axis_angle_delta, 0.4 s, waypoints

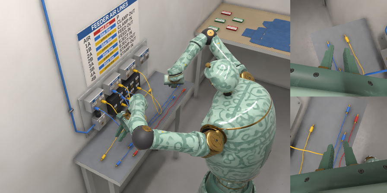R 482 -186 165, 29 -49 -82, -86 -51 0, 24. L 527 316 170, 30 49 -82, 86 -51 1, 24. Base. Camera -121 1106 1311, 40 -64 -66, -86 -51 -3

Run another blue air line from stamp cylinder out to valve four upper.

right position: -2.5 -4.6 -9.8; rotation: -0.18 -0.02 -0.98 28.2
left position: -2.6 2.7 -9.7; rotation: 0.16 -0.04 0.99 24.0
base: 0.0 0.0 0.0
